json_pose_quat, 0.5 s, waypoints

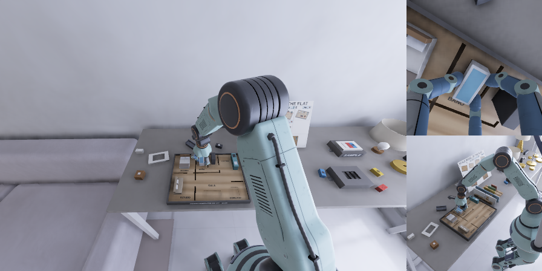R 495 14 44, 10 -5 -99, -33 -94 2, 33, tips 0 -26 147, 20 13 145, -19 13 145. Base. Camera 50 181 692, 67 -26 -69, -36 -93 0
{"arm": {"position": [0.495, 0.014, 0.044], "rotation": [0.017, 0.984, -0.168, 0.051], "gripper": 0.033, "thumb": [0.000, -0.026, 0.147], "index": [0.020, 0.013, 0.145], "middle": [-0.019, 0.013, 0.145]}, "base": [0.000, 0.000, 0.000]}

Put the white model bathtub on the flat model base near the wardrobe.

{"arm": {"position": [0.494, 0.016, 0.039], "rotation": [0.022, 0.984, -0.168, 0.050], "gripper": 0.017, "thumb": [0.000, -0.015, 0.144], "index": [0.020, 0.008, 0.144], "middle": [-0.020, 0.006, 0.144]}}
